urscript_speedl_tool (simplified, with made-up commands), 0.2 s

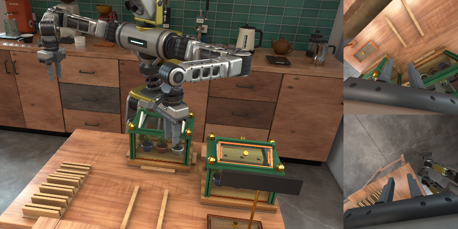R -503 454 1210, 0 100 0, 43 0 90, 32. L 21 478 772, 4 100 -3, -55 4 83, 35. Base. Camera 735, 2 46 89, 100 -5 0

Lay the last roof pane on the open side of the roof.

right: speedl(in_tool([0.000, 0.000, 0.000, 0.00, 0.00, 0.00]), a=5)
right: rq_move(181)
left: speedl(in_tool([-0.037, -0.078, 0.070, 0.09, -0.01, -0.68]), a=5)
left: rq_move(173)
set_base([0.000, 0.000, 0.00])
